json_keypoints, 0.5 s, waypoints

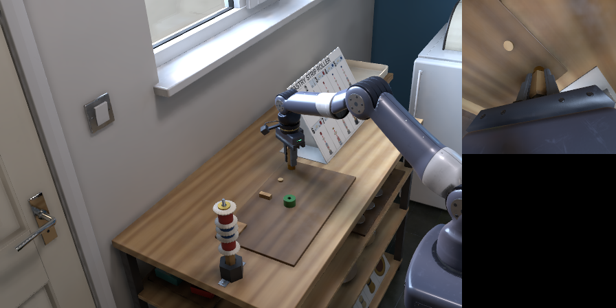R 670 -222 47, 0 -1 -100, 87 -49 0, 24. Base. Camera -26 1044 984, 51 -68 -53, -83 -55 -9
{"arm": {"points": [670.7, -221.5, 166.7, 651.0, -211.4, 46.7, 689.5, -233.0, 46.6]}, "base": [0.0, 0.0, 0.000]}

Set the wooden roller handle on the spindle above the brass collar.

{"arm": {"points": [662.0, -172.6, 239.9, 652.6, -169.9, 119.8, 671.3, -177.1, 119.9]}, "base": [0.0, 0.2, 0.000]}
